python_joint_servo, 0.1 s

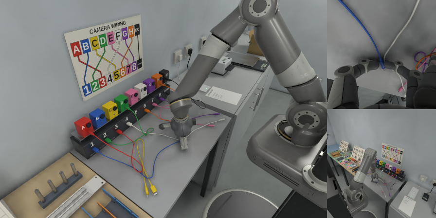R joints -12 36 27 122 -57 46 100, 436 199 856, 5 -22 -98, 78 -60 17, 10, tips 0 -18 157, 30 124 157, 0 16 160, -30 125 157. Torso joints 773. Base. Camera 1 725 1558, 59 -54 -60, -67 -75 1
arm.servo_j([-0.213, 0.621, 0.465, 2.131, -0.997, 0.808, 1.751])
arm.gripper.move(0.010)
arm.move_thumb(0.000, -0.018, 0.157)
arm.move_index(0.030, 0.124, 0.157)
arm.move_middle(0.000, 0.016, 0.160)
arm.move_ring(-0.030, 0.125, 0.157)
torso.move(0.773)
base.move(0.000, 0.000, 0.000)

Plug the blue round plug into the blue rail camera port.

arm.servo_j([-0.217, 0.622, 0.463, 2.130, -0.999, 0.811, 1.754])
arm.gripper.move(0.004)
arm.move_thumb(0.000, -0.015, 0.158)
arm.move_middle(0.000, 0.011, 0.160)
